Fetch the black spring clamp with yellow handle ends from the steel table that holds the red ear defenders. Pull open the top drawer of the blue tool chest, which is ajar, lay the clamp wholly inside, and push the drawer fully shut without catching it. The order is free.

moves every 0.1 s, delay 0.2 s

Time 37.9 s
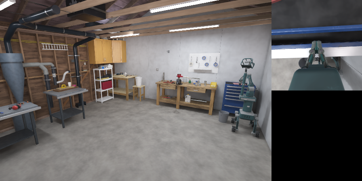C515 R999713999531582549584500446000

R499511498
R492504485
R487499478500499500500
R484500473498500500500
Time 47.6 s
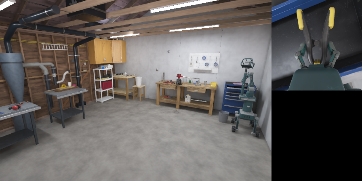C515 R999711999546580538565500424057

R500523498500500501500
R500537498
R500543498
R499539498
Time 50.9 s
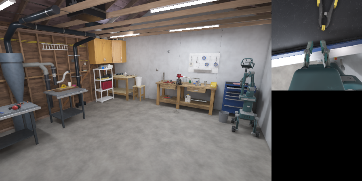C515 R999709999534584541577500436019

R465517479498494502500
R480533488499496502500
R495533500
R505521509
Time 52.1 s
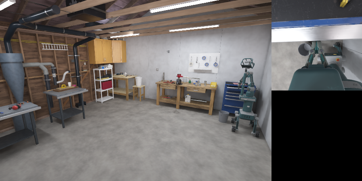C515 R999722999528585544585500447000

R531498546504500498500
R531497545505500497500
R527497539504500497500
R522497532503500498500
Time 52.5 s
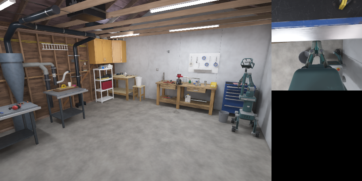C515 R999722999530582549585500447000

R516498523
R512497517
R509497513
R508497510
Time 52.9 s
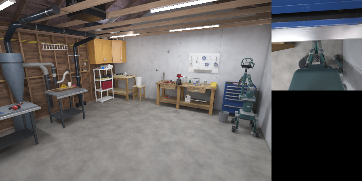C515 R999722999533579552585500447000

R501496499
R492494486501500500509
R483488475
R480483468500500500534
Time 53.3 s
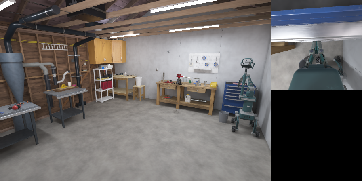C515 R999722999533579552585500447000

R479475466498500501500
R480470468498500501540
R481468469498500501527
R483470471497500502523
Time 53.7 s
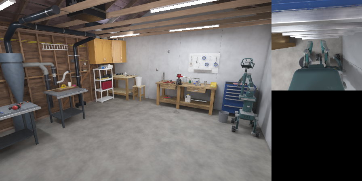C515 R999715999532579552585500447031

R486475477
R490482484
R495490491499500501500
hold
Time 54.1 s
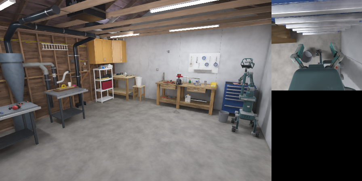C515 R999703999531581550585500447070

R500498498
hold
hold
hold
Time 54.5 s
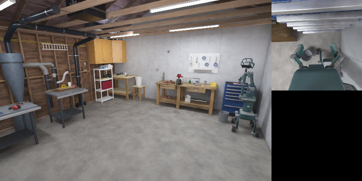C515 R999701999530582549585500447070

hold
hold
hold
hold
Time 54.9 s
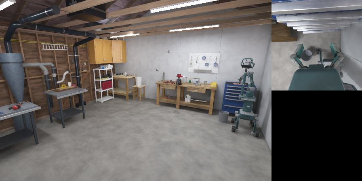C515 R999701999530582549585500447070

hold
hold
hold
hold
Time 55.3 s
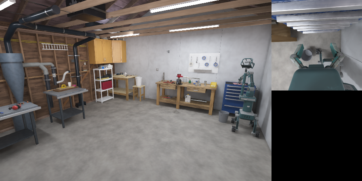C515 R999701999530582549585500447070

done
